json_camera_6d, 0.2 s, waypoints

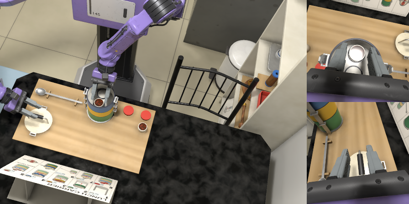R -501 40 1649, 71 46 53, -23 87 -45, 38. L -228 -17 1645, -24 89 38, -97 -26 0, 46. Base. Camera 2426, 12 -43 -89
{"right": {"position": [-0.501, 0.040, 1.649], "rotation": [0.665, -0.198, -0.720, -0.226, 0.866, -0.447], "gripper": 0.038}, "left": {"position": [-0.228, -0.017, 1.645], "rotation": [-0.097, 0.369, -0.924, -0.965, -0.261, -0.003], "gripper": 0.046}, "base": [0.000, 0.000, 0.000]}

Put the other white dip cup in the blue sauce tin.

{"right": {"position": [-0.500, 0.040, 1.649], "rotation": [0.666, -0.198, -0.719, -0.225, 0.866, -0.447], "gripper": 0.038}, "left": {"position": [-0.197, -0.024, 1.611], "rotation": [-0.124, 0.474, -0.872, -0.965, -0.263, -0.006], "gripper": 0.046}, "base": [0.000, 0.000, 0.000]}
